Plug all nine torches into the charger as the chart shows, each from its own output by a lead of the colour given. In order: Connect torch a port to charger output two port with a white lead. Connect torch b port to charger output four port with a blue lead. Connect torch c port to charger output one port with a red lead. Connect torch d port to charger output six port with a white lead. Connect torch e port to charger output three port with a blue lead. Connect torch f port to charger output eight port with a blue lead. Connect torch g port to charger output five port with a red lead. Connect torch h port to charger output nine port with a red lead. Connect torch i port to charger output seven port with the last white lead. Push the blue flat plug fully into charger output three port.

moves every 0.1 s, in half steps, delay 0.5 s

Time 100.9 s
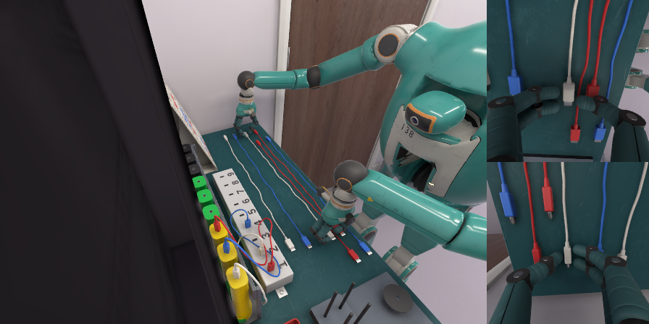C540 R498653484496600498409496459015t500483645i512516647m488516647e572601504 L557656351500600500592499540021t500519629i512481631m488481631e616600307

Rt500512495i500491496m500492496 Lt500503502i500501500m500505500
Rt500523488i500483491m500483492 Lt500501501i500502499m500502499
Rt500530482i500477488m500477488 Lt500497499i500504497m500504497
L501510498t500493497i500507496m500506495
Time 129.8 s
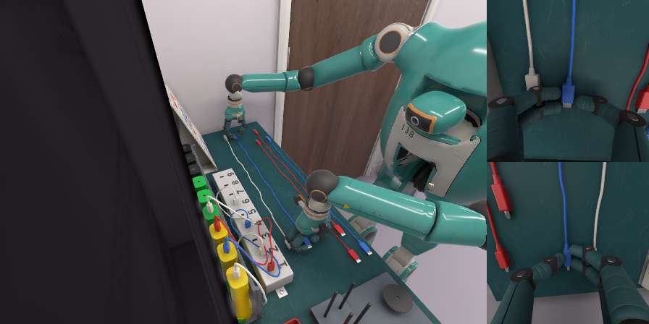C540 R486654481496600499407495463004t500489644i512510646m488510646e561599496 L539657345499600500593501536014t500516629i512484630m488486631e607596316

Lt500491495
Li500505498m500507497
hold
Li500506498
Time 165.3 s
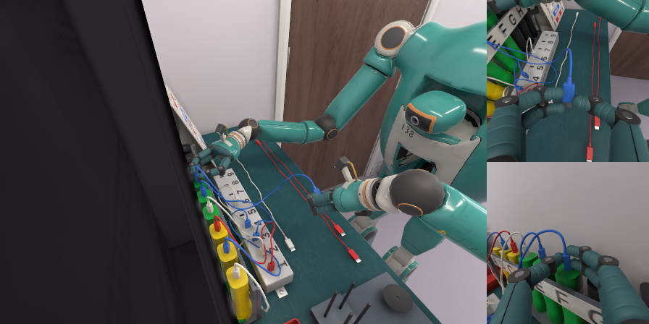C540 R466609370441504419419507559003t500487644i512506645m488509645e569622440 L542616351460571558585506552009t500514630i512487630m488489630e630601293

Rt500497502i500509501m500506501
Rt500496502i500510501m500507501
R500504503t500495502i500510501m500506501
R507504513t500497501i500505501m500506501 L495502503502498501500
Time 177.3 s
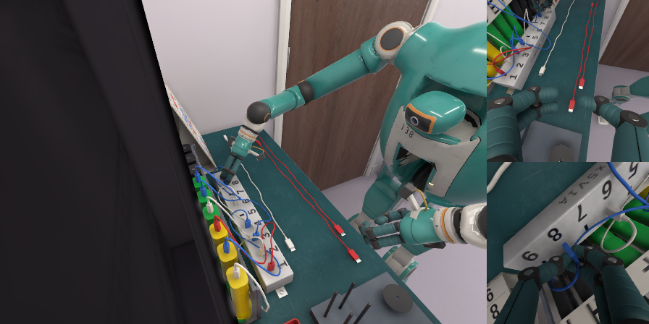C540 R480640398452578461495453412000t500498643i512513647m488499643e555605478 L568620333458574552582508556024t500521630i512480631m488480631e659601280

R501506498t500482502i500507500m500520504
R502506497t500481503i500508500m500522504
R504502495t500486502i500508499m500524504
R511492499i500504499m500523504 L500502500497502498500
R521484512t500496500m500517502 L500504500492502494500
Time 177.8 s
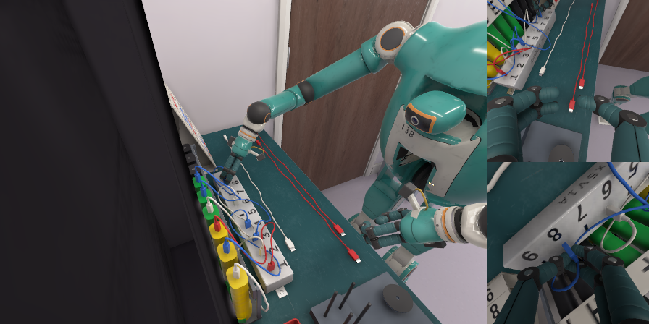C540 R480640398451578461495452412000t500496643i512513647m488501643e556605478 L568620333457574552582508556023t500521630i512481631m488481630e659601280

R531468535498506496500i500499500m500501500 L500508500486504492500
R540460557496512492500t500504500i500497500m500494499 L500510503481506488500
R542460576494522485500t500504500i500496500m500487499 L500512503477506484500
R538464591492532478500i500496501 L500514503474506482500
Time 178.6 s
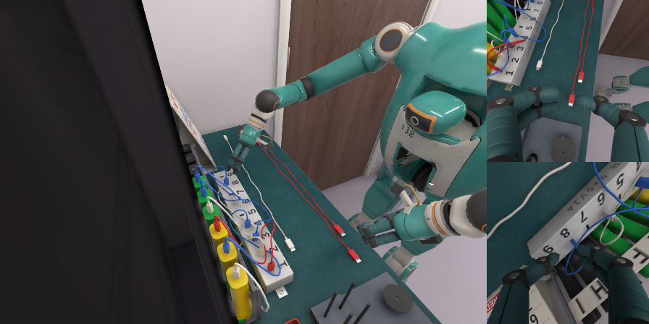C540 R489632409453580463483451415024t500481645i512521646m488523646e560603489 L568622333467584542585508551023t500521630i512481631m488481630e651596279

R531516600503540467500t500506498i500494499m500494499 L502532501477506484500
R531534596510538465500t500497501i500500501m500500501 L500542500478506486500
R531548590516538464500 L499556502483506486500
R530558585518534464500 L496566502484504488500
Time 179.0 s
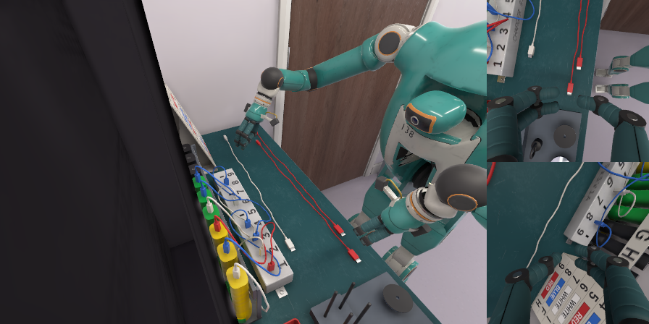C540 R497626432459586471449452429017t500484645i512517646m488518646e568600502 L569626333481595526589505546022t500521630i512481631m488481630e640591281

R526562571515528468500 L499568502485502490500
R521558557511522476500i500501500 L499560502488502493500
R514546537508514483500 L500544500491502495500
R506532518505508491500 L500528500494502495500
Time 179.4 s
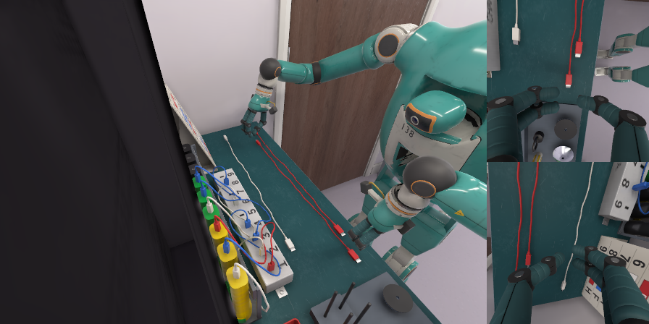C540 R505633454477596486420473447013t500485645i512515646m488515646e573598508 L569635333493599511591502541022t500521630i512481631m488481630e632591285

R502518507 L500514500
hold
hold
hold
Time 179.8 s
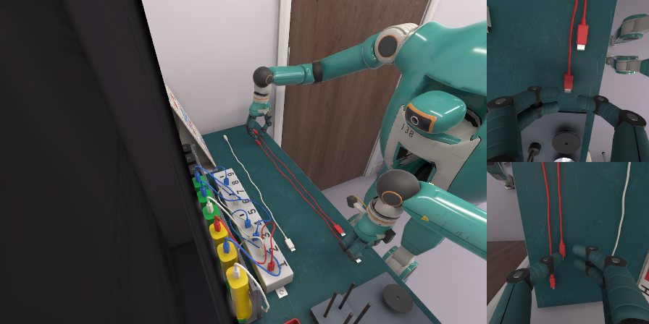C540 R510645467494600497409493460015t500483645i512516647m488516647e575598510 L569648333499600501592500540022t500521630i512481631m488481630e629595289

R498514499502498501500 L499516504
R498528499503496500500 L499530507500502500500
R498528499 L499530504
R498522499 L499522502
R500516500 L500518500
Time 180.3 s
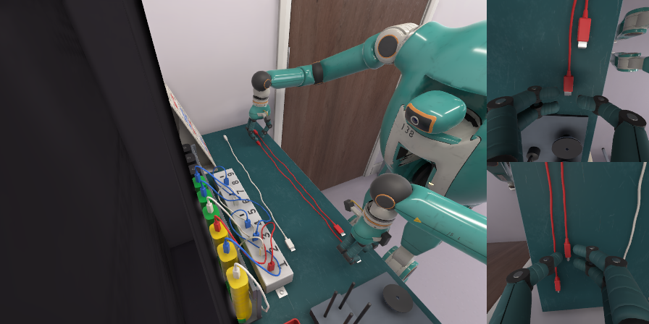C540 R511647468496600498408495461015t500483645i512516647m488516647e575599509 L569650333501600500592499539022t500521630i512481631m488481630e629595290

R500510500t500503500i500496500m500496500 L500514500t500496500i500504500m500504500
R500506500t500504500i500495500m500495500 L500508500t500495500i500505500m500505500
R500508500i500495500m500495500 L500504500i500505500m500505500
Rt500504500i500495500m500495500 L500502500t500496500i500505500m500505500
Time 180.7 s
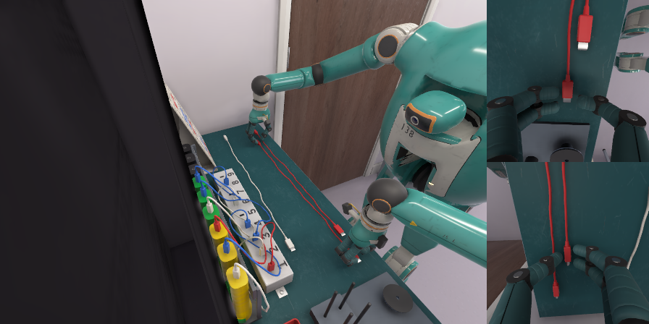C540 R510652468496600499409496460015t500483645i512516647m488516647e575600508 L569655334501600500592499538022t500521630i512481631m488481630e629598292

R498508499t500499501i500495500m500494500 Lt500502500i500501500m500505500
Rt500505498i500496498m500495498 Lm500502500
Rt500517492i500488494m500487494 Lt500498498i500503498m500502499
Rt500528485i500481490m500481489 Lt500492496i500506497m500503497
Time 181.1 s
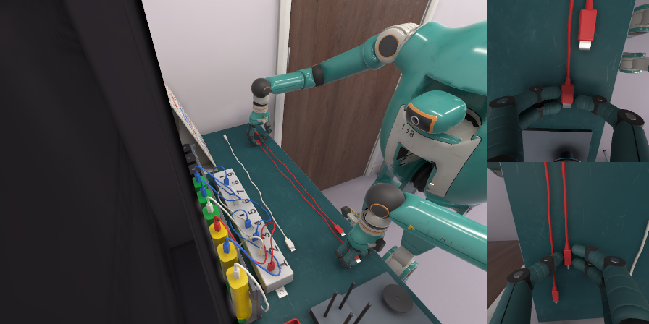C540 R511653468496600499409496460010t500485645i512513647m488512647e575601508 L569657334501600500592499538015t500517630i512484631m488485630e629598292

R498506499499500502500t500530483i500479489m500479488 Lt500490494i500508496m500505496
R498506499i500479489 Lm500506497
R498504499t500528484m500478488 Lt500492496i500508497m500507497
R498492499 L498494499
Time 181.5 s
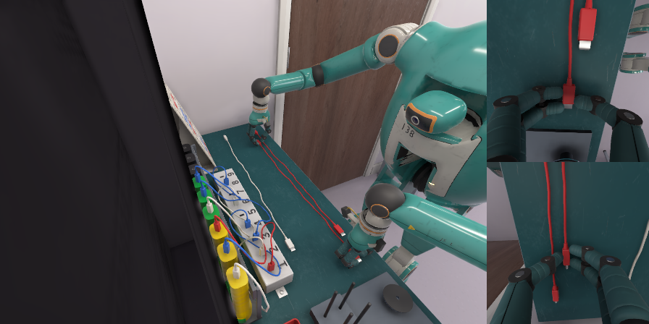C540 R511653468496600499409496460006t500486645i512509646m488509647e575601508 L569658334501600500592499538013t500517629i512486631m488488631e629599292

R497476498499500502500 L498484499
R495454491492502504500 L499472502
R491442483485504506500 L502464501
R485440473477506507500 L502458501
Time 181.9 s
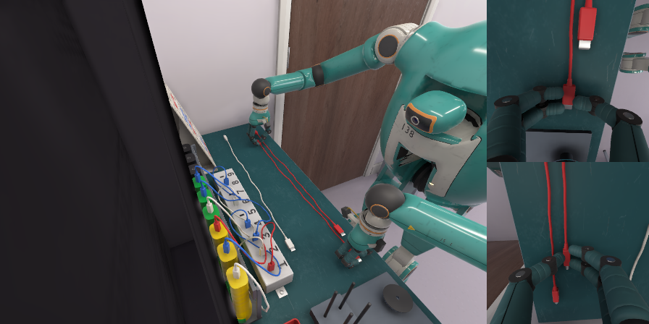C540 R511653468496600499409496460004t500487644i512509646m488509646e576601508 L569658334501600500592499538010t500515628i512487630m488489629e629599292

R477442461467510510500 L499454502502500501500
R473448453463512512500 L493454502503500502500
R471450449459512513500 L491460505508498503500
R470452451459510513500e506532477 L484466510512498507500
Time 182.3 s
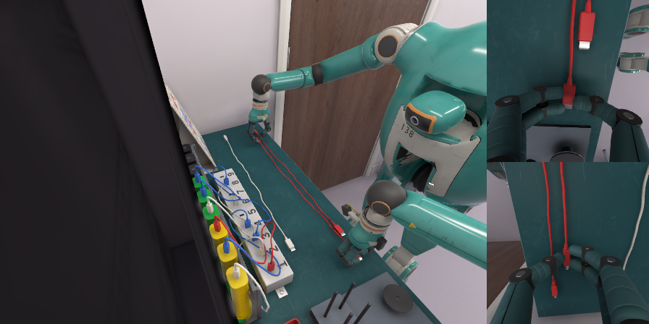C540 R510646466494600495408492461004t500487644i512509646m488509646e575599509 L569653334501600500592499538010t500515629i512487631m488489630e629597291

R470452451459510513500 L480470512515496510500
R470452448458512515500 L477474513517496511500
R471454447459512513500 L475476513519496512500
R471456447459512511500 L473474515519496512500
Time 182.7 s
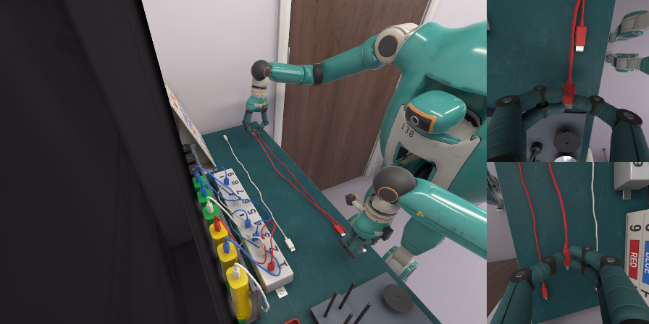C540 R504634457484594471407476472004t500487644i512509646m488509646e576602507 L568643335499600502592500539010t500515629i512487631m488489630e628593289

R469456442458514508500 L476474514519498512500
R468460437459516503500 L476476514519498512500
R466462430460516496500 L476476514519496512500
R464464426461518492500 L475474516519496512500
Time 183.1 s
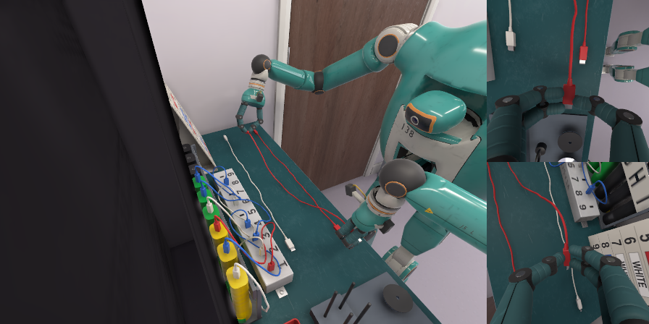C540 R497623445471579445409460490004t500488644i512509646m488509646e576609501 L563637338492599514591502541010t500515629i512487631m488489630e628593289

R464464426460518489500 L476476514519496512500
R464466423459518488500 L476476514519496512500
R464468423461518488500 L476476514519496512500
R462472422462518490500 L475474513519496512500
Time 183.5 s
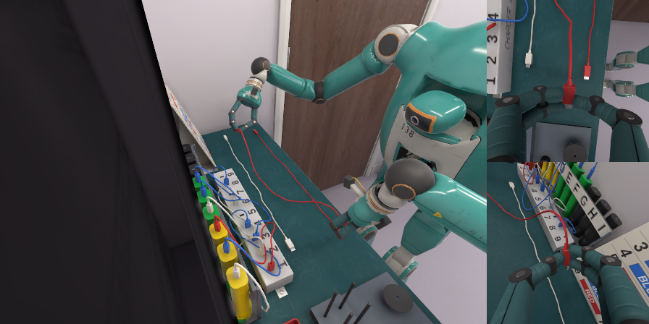C540 R489613431460557428411456514004t500488644i512509646m488509646e574615490 L557631341482595527590504544010t500515629i512487631m488489630e629595289

R461478421462518490500 L476474514519496512500i500508496m500505498
R456494420464516494500 L476476514519496512500
R452506422466516498500e503512408 L476476514517496514500
R453518427469516501500 L477478513516498512500
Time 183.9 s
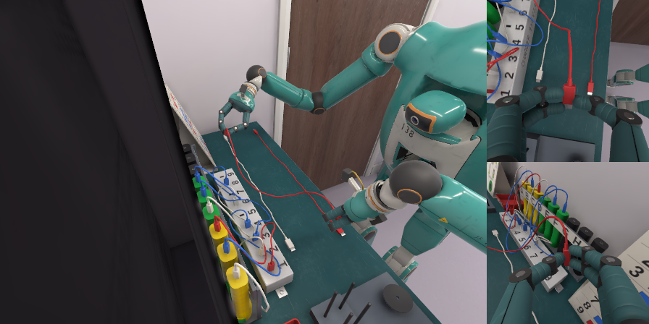C540 R481605414454537419412472537004t500488644i512509646m488509646e570619475 L552625345473588539588506547010t500515629i512487631m488489630e630597290

R457520435473514502500 L480480512514498508500
R467518451482510501500 L485486509511498506500
R478514470489506501500 L491492505508498506500
R490508487496504502500 L496496505
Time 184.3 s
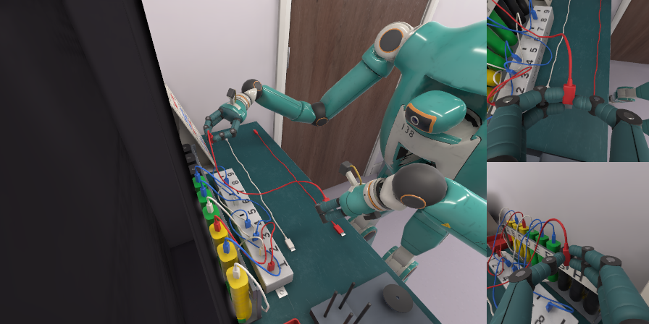C540 R469601394444514418417492555004t500488644i512509646m488509646e569622456 L545619349463578551586507551010t500515629i512487631m488489630e631599292

hold
hold
hold
R502508504
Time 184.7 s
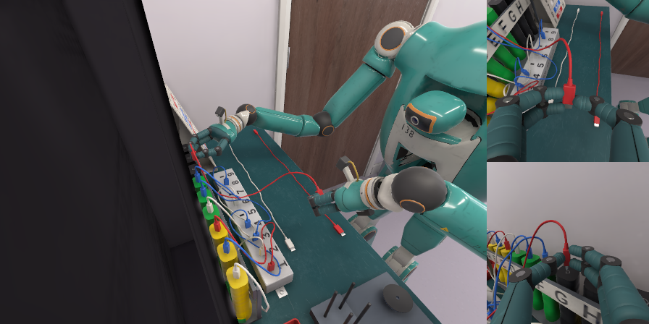C540 R462604384439502421421500561004t500488644i512509646m488509646e568622444 L542616351459571557585507553010t500515629i512487631m488489630e630601293

R505516507503500500500
R502514504
R498508499
R497506495
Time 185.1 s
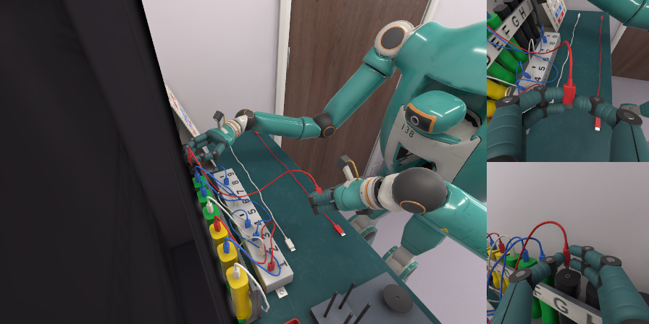C540 R461605383437501422422499563004t500488644i512509646m488509646e569622444 L542615351458570557584507553010t500515629i512487631m488489630e630601293

R497506495
R498508499
R500512500 Lt500492496i500509495m500506497
R500518500t500527485i500478488
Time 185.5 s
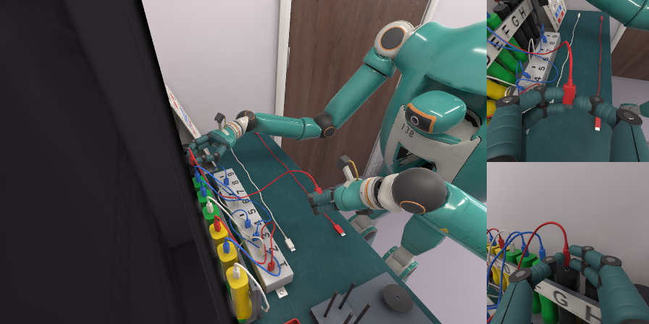C540 R462607383437502422422499562004t500488644i512509646m488509646e569622444 L542615351458570557584507553010t500515629i512487631m488489630e630601293

R500522500
hold
R500518500
hold
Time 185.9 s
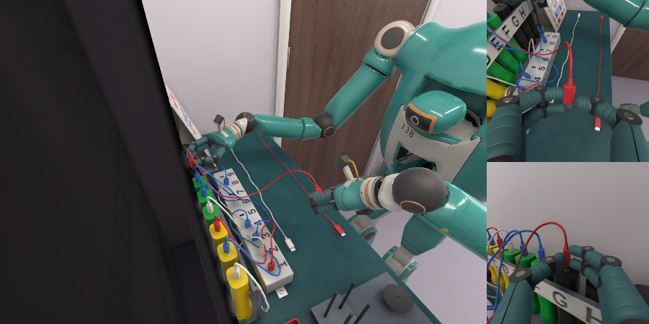C540 R461608383438501422422499562004t500487644i512509646m488509646e569622444 L542615351458570557584507553010t500515629i512487631m488489630e631601293

hold
R500510500t500521490i500483492m500483492
R500506500t500507497i500494498m500494498
R500502500t500499500i500501500m500501500
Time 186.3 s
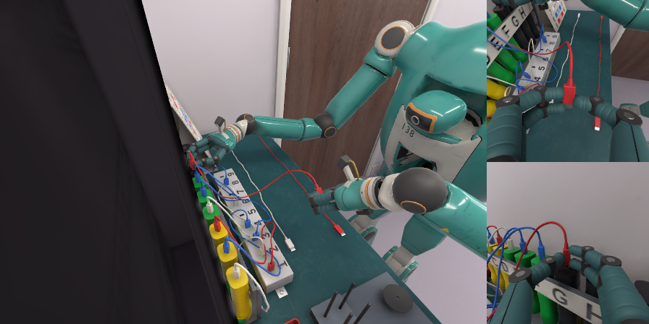C540 R462609383437500422422499563004t500487644i512509646m488509646e570622444 L542616351458570557584507553010t500515629i512487630m488489630e631601293

R498500499t500498500i500502500m500502500 L498498499
R500496497502500497500
R499494494504500495500
R498490493505500497500
R498488493505500497500t500498501i500496500
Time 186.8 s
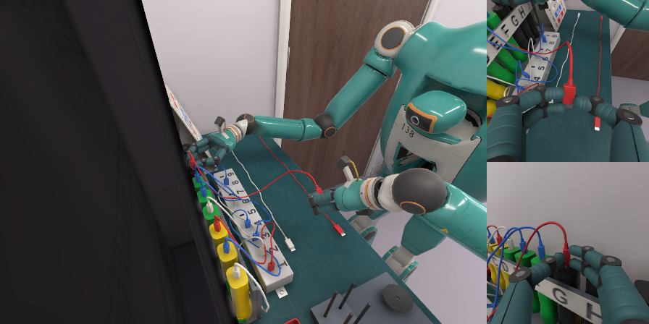C540 R462609383437501422422499563006t500487644i512510646m488510647e570622444 L542616351458570557584507553010t500515629i512487630m488489630e630601293

R500492497502500497500
R501500498i500496500
Ri500495500
Rt500501500i500500499
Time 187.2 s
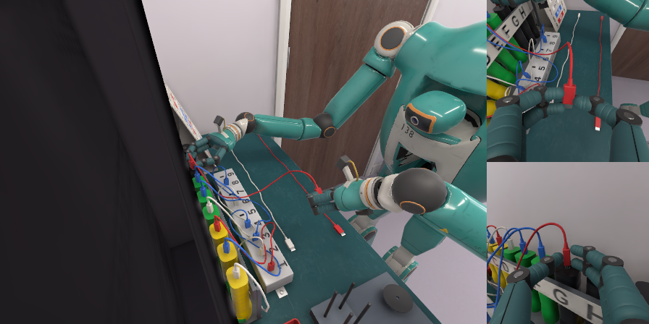C540 R461609382437504422422499563010t500485644i512512646m488512647e568622444 L542615351458570557584507553010t500515629i512487630m488489630e630601293

Rt500512495i500492496m500490496
Rt500521491i500486493m500484493
Rt500517492i500487494m500486494
Rt500519490i500485493m500484492
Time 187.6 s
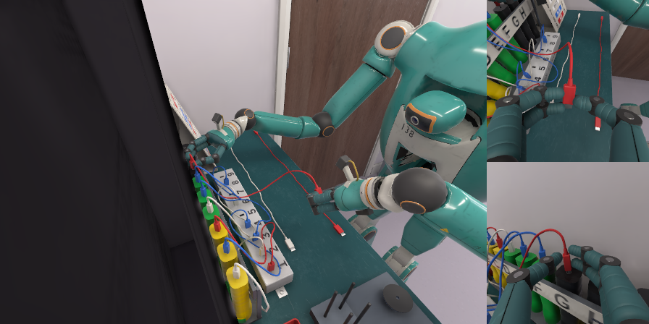C540 R461607382438507422422499563010t500483645i512508646m488512647e568621444 L542615351458570557584507553010t500515629i512487630m488489630e630601293

Rt500521489i500484492m500482492
R499504502495500496500t500525487i500481490m500479490
R498504503485500493500t500527484i500479488m500477488
R499508504485500493500
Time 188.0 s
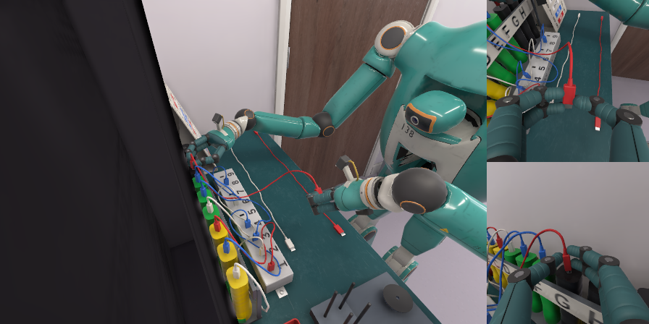C540 R461607382438506422422499563004t500486644i512506645m488510646e568621444 L542615351458570557584507553010t500515629i512487630m488489630e631601293

R500516503
R500522500t500526485i500479489
R500526500
R500526500
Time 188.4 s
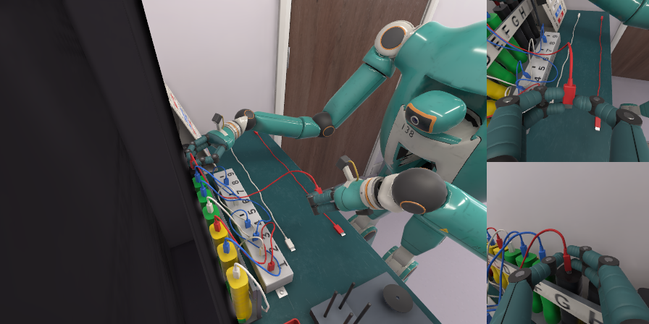C540 R461607382438504422422504562003t500487644i512506645m488510646e568621444 L542615351458570557584507553010t500515629i512487630m488489630e631601293

R500524500
R500514500
R500502500
R500498500500500497500
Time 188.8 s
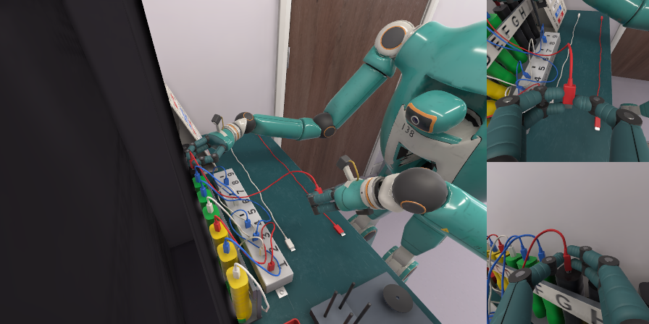C540 R461608382437501422422507562003t500487644i512506645m488510646e569621443 L542615351458570557584507553010t500515629i512487630m488489630e631601293

R500498500
hold
hold
hold
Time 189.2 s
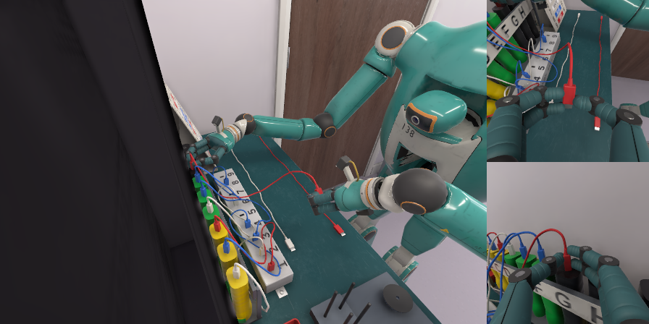C540 R461609382437502422422507563003t500487644i512506645m488510646e569622443 L542616351458570557584507553010t500515629i512487630m488489630e631601293

hold
hold
R502496501
hold
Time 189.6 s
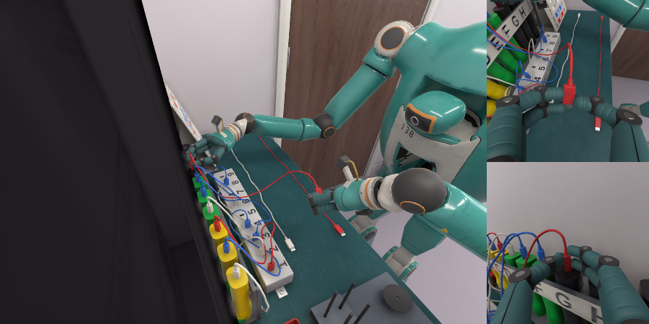C540 R461609382437503422422507563003t500487644i512506645m488510646e569622443 L542615351458570557584507553010t500515629i512487630m488489630e630601293

hold
R501498498
R501500498t500519490i500486492m500484492
Rt500506498i500499499m500496498
Rt500496501i500509501m500505500
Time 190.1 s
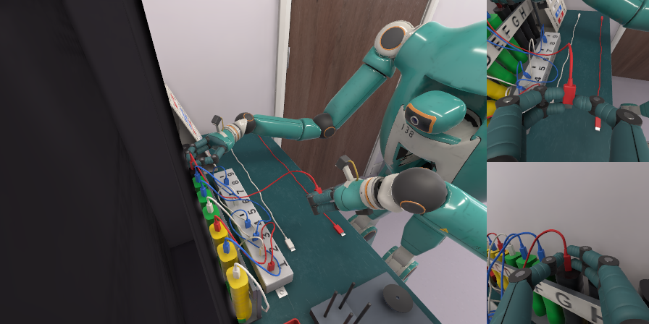C540 R461609382437503422422508563003t500487644i512506645m488510646e569622443 L542615351458570557584507553010t500515629i512487630m488489630e630601293

Rt500495502i500510501m500506501
R502502504t500495502i500509501m500506501 L500502500
R510506513t500497501i500504500m500503500 L498502503503500500500
R520504523503498500500t500499500i500501500m500501500 L492502507504500501500
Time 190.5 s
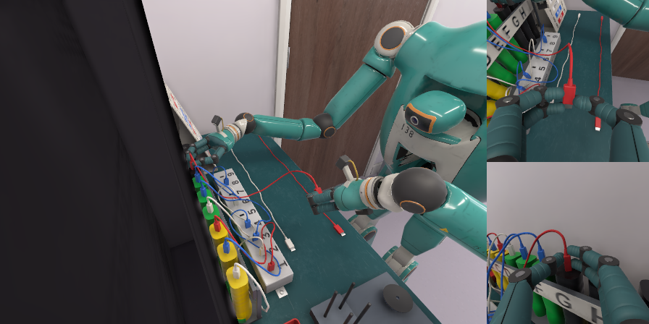C540 R461609382437502422422507563004t500487644i512507646m488511646e569622443 L542615351458570557584507553010t500515629i512487630m488489630e630601293

R531498532508494506500 L486502512506498505500
R543494536514488511500t500496500i500504500m500504500 L482502516511496509500
R548488530525478520500t500493500i500507500m500507500 L480502520514496508500
R548482517535470527500i500507500 L477502523515496510500
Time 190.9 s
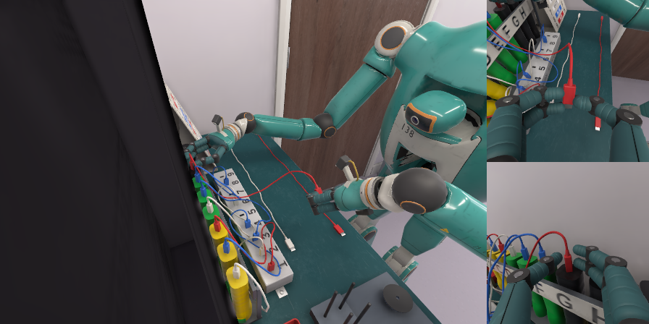C540 R463608384438502422422508562017t500482646i512517646m488517647e570622444 L541615352458570558584507553010t500515629i512487630m488489630e630601293

R545478507541466532500t500496500 L474502523515496510500
R544478502544464535500 L474502523515496510500
R546474500544462535500 L474502523515496510500
R546474500544462535500 L476504524515496510500
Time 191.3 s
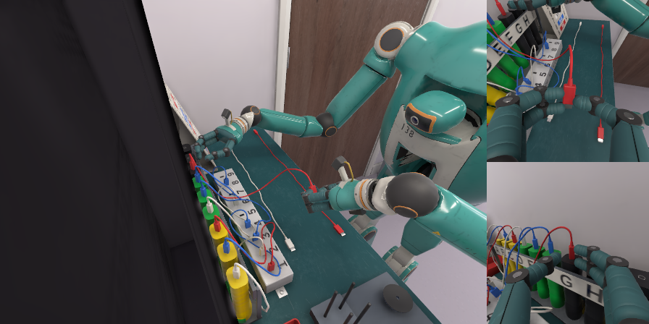C540 R471607390445507417417494555023t500479646i512520646m488520647e573625453 L538616355454563562583507555010t500515629i512487630m488489630e630605296

R544476499544464535500 L476502524515496510500
R544476499544464535500e460456525 L474502523515496510500
R545478497543464536500 L476504521515496510500
R545484497542464538500 L476504521515496510500
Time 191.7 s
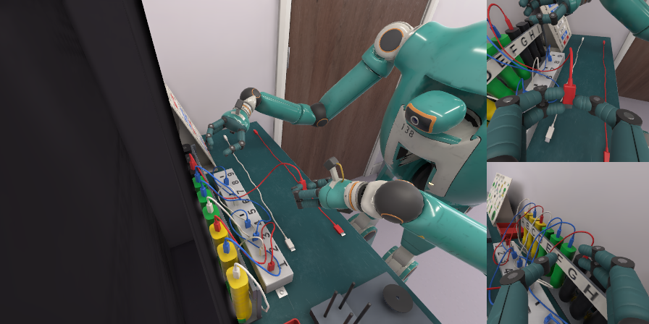C540 R481602390464524410412458524031t500475646i512524646m488524647e566619465 L532616360448552567581505558010t500515629i512488630m488489630e630609302

R544492499541468542500 L474502523515496510500
R546500500538470545500 L476502524515496510500
R546508500536470548500 L476504524515496510500
R546512500533470549500 L474504523515496510500
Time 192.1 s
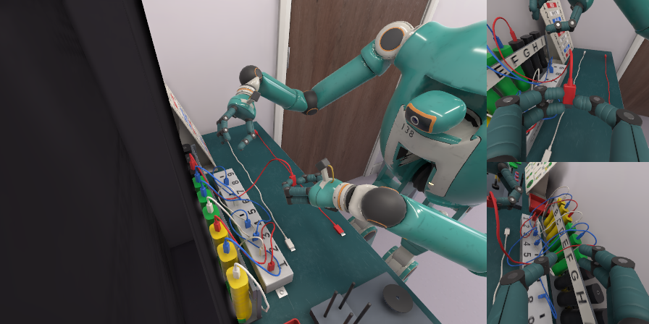C540 R492597390479547414426435482032t500475646i512524646m488524647e558610472 L526616366443540571579504561010t500515629i512488630m488489630e629613308

R546512500533470549500 L474502523515496510500
R544512502533470549500 L476502524515494510500
R544514499533472549500 L476504524515494510500
R539518495530474546500 L476504524515496510500
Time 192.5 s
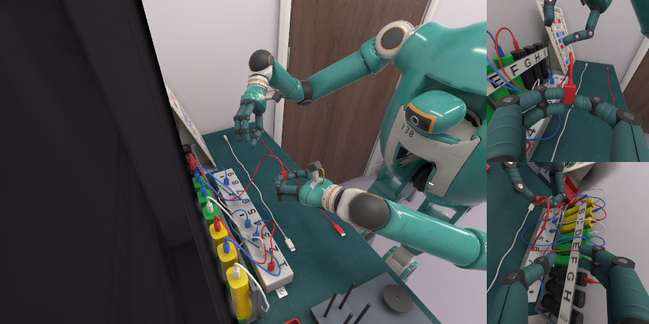C540 R502597390479564426459426447032t500475646i512524646m488524647e555604477 L521617371438527574577502564010t500515629i512488630m488489630e628617316

R524522489524478537500 L476502521514498508500
R511524483519484528500 L478502518512496507500
R499520482510490516500 L484502513508496506500
R494518482505494507500 L493502509505498504500
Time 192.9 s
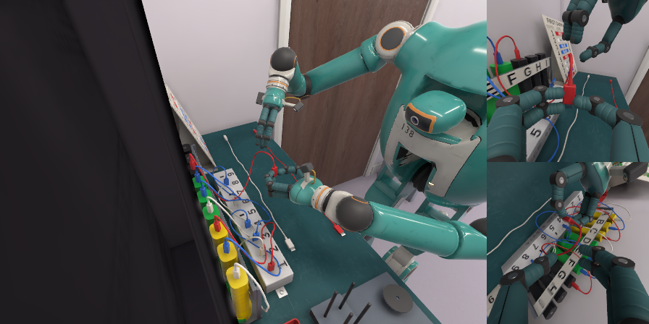C540 R512600390468572439501436424032t500475646i512524646m488524647e554600483 L515617377434513574575499566010t500515629i512488630m488489630e626619325

R494512488 L496500505
hold
hold
hold
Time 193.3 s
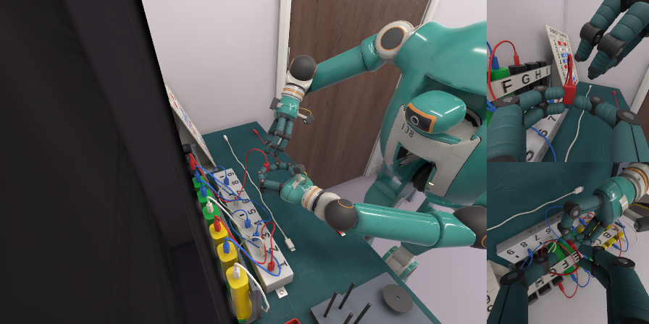C540 R515605387459573445524450417032t500475646i512524646m488524647e553599483 L510617381432503573573498568010t500515629i512488630m488489630e624620333

R497506495499502502500t500505500i500495500m500495500
R490512487500502503500
R487516484t500505500m500495500e501514483
R483514486t500505500i500495500m500495500
R486512492t500505500i500495500m500495500
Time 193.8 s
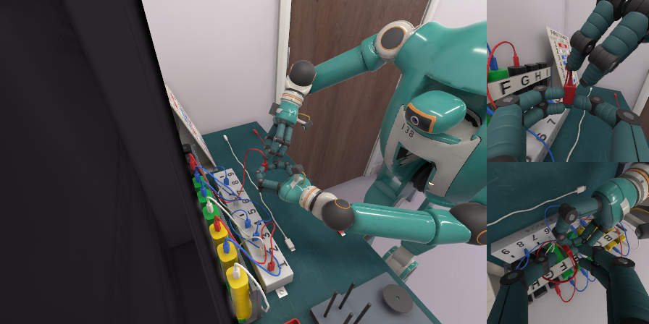C540 R514607386460573445526451417032t500475646i512524646m488524647e553599482 L510617381432502573573497568010t500515629i512488630m488489630e623620334

R489506494t500505500i500495500m500495500
R494504498t500505500i500495500m500495500
Rt500505500i500495500m500495500
Rt500505500i500495500m500494500
